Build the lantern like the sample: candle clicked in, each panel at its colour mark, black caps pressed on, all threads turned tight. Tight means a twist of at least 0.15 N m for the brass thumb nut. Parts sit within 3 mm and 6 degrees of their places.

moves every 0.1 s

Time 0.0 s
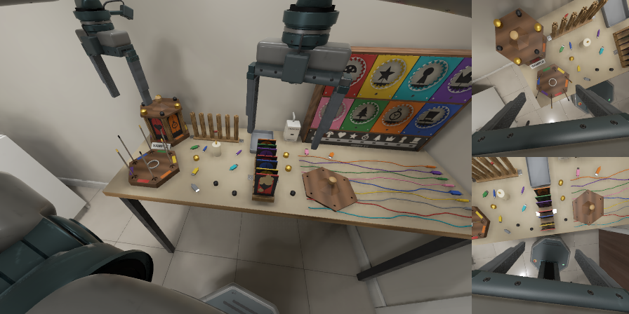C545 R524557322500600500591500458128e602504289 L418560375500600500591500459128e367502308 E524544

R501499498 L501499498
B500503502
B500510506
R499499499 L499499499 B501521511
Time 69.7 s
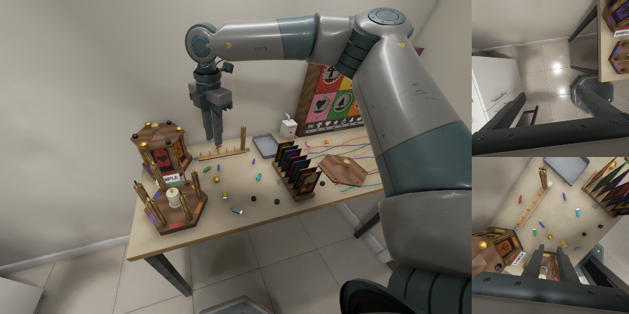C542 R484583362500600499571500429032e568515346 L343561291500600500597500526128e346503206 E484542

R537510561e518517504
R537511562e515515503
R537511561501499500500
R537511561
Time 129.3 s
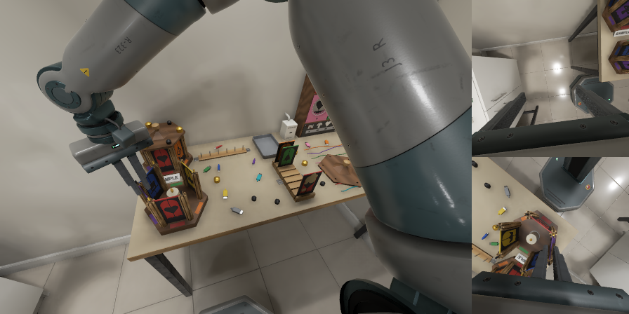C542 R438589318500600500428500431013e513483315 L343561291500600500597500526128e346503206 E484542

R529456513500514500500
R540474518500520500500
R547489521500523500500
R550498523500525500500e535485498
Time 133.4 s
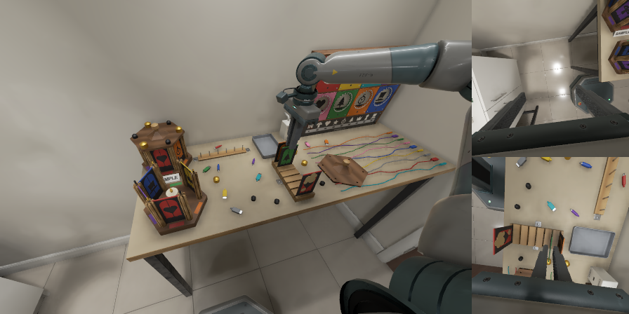C542 R552601373501600500475500597013e622521324 L342561291500600500597500526128e345503206 E484542

R501515499
R501509499
R501505499
hold
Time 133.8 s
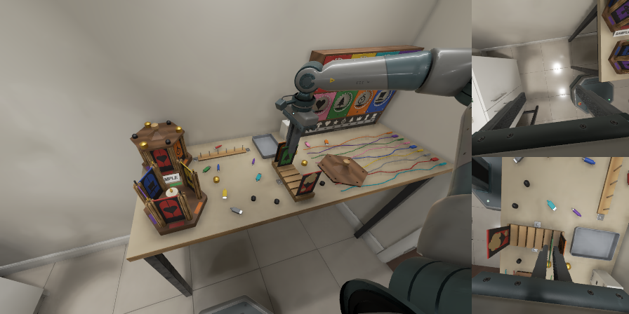C542 R553605372500600500475500597013e622523325 L342561291500600500597500526128e345503206 E484542

hold
R500500500500500500487
hold
R500499499
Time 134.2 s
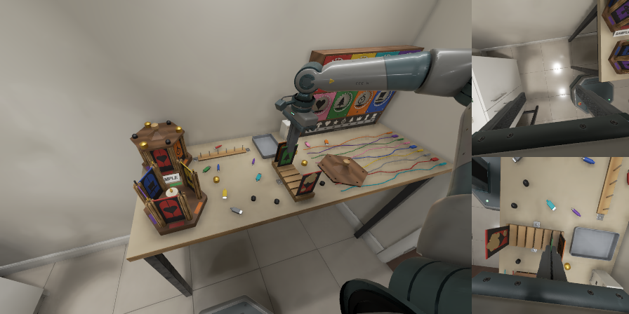C542 R552605373500600501475499597001e622523325 L342561291500600500597500526128e345503206 E484542

hold
hold
hold
R501485497
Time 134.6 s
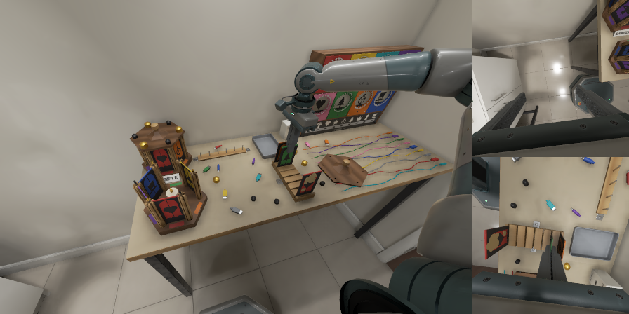C542 R552605373500600502475499597001e622523325 L342561291500600500597500526128e345503206 E484542

R501470497
R499451496498499500500e496479495
R494442492499497500500e493474494
R480444484499491500500e487472498
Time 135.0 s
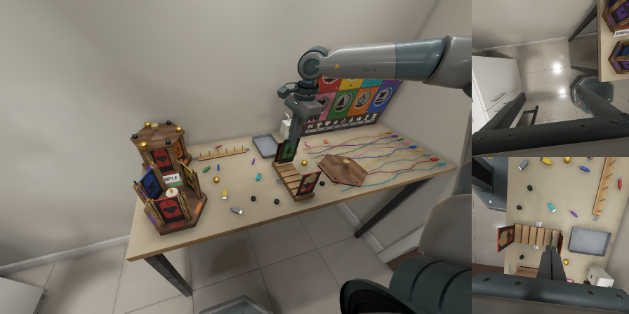C542 R552593372500600501474499597001e621518323 L342561291500600500597500526128e345503206 E484542

R467453475499485500500e481474502
R456464469499480500500e475475507
R450472466500477500500
R448477466500476500500
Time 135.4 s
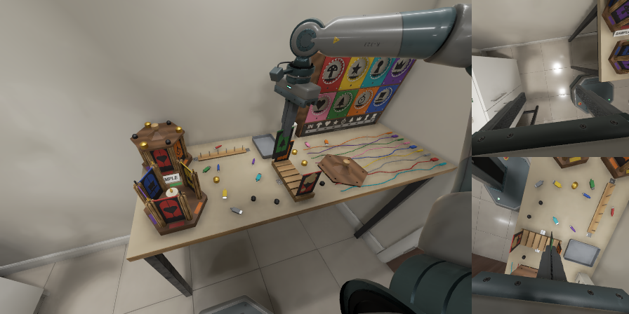C542 R540580364500600500456500590001e615510324 L342561291500600500597500526128e345503206 E484542

R446480467500475500500
R446481469499475500500
R445481471499475500500e456480513
R444481474499475500500e453480512
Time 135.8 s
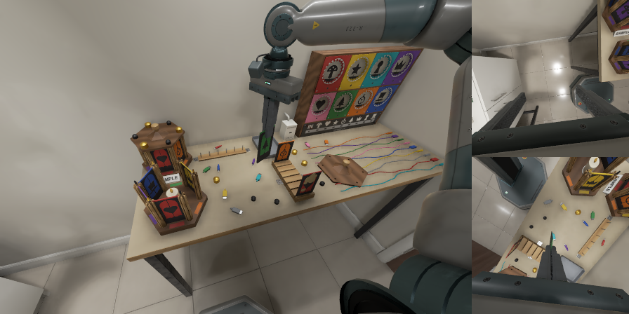C542 R522574355501600500433500574001e603504329 L342561291500600500597500526128e345503206 E484542

R443480477500475501500
R442480479500475501500
R442480481500476501500
R442480483499476501500
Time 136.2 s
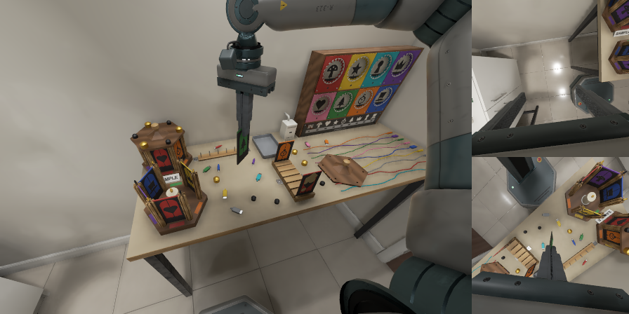C542 R503568348501600500416500553001e587497333 L343561291500600500597500526128e346503206 E484542

R441480486499475501500
R441481488500475501500
R440483490500475501500
R439486493500476500500
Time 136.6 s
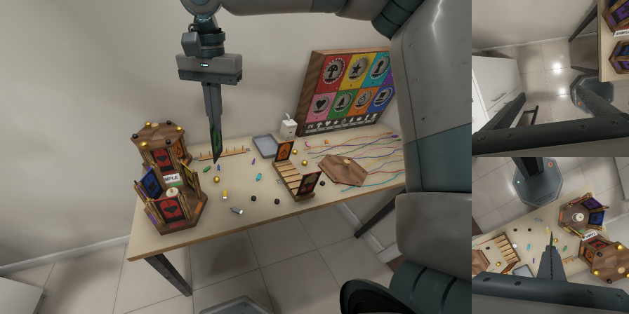C542 R484562345500600500404500528001e569495336 L343561291500600500597500526128e346503206 E484542

R439489495500476500500e437500503
R438494498500475501500
R438497500500475501500
R439500502500476501500
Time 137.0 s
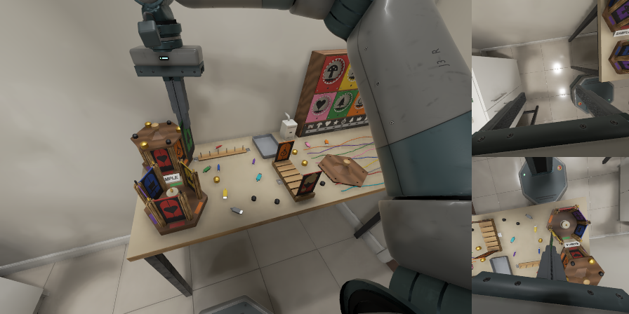C542 R464559344501600499400501501001e549496337 L343561291500600500597500526128e346503206 E484542

R442503503500478501500
R452505504501481501500
R463506503501482501500
R478504502501471501500
